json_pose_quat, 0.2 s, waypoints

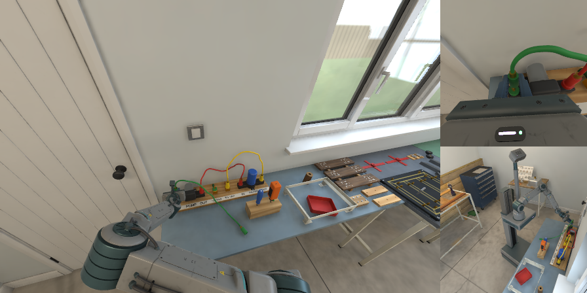R 588 378 115, 84 14 -53, 16 -99 -1, 21. Base. Camera 11 146 845, 81 -4 -59, -5 -100 0
{"arm": {"position": [0.588, 0.378, 0.115], "rotation": [0.042, -0.871, -0.069, -0.484], "gripper": 0.021}, "base": [0.000, 0.000, 0.000]}

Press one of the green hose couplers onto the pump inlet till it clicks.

{"arm": {"gripper": 0.000}}
